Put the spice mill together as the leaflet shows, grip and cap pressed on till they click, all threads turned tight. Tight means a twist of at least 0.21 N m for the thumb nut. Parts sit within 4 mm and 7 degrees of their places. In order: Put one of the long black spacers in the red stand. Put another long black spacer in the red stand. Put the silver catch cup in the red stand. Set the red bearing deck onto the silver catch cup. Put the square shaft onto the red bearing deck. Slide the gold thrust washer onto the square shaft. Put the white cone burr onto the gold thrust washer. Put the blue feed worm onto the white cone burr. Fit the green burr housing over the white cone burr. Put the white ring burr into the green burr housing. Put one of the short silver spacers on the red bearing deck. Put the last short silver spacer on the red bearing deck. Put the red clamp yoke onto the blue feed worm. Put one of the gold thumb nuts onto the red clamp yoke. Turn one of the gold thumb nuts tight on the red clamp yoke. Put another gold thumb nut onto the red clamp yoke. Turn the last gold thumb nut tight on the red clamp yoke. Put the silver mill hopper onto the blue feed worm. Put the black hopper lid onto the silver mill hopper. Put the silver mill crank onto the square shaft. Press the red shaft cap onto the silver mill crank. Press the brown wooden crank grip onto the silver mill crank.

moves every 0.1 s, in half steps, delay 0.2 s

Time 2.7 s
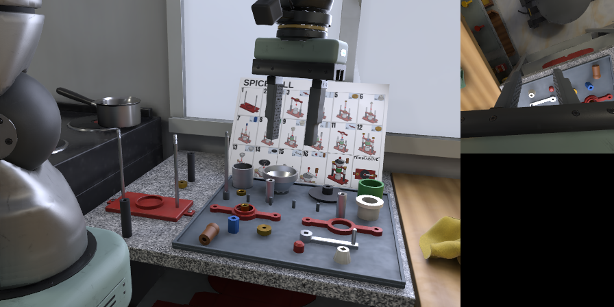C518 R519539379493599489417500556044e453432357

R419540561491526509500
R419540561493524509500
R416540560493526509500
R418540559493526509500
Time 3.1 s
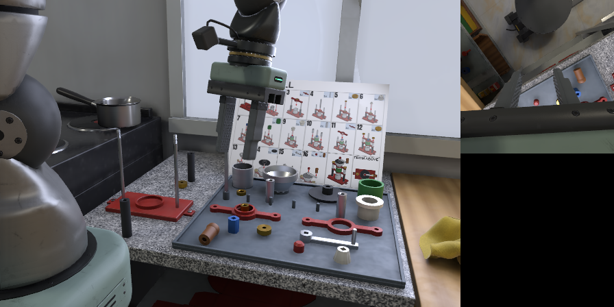C518 R501548393485598484429500571044e454432360

R419540561495526509500
R419540563495526509500
R417540564496524511500
R417540564496524511500e535518545
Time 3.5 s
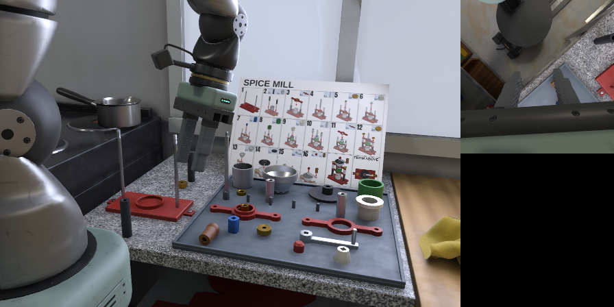C518 R482557406475595483445501583044e459434367

R419540563496526511500
R419538563498526512500
R419538563498526512500
R424538560498524511500
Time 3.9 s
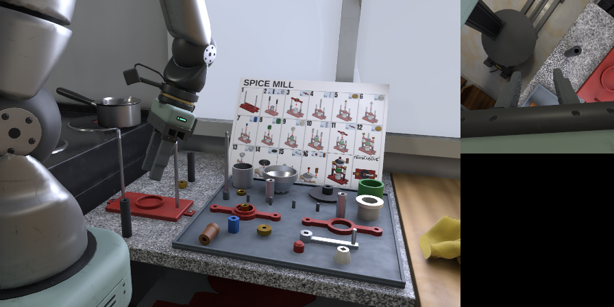C518 R463567420465592484462501592044e466438378

R445538547499518508500
R466534530501512506500
R486520514
hold
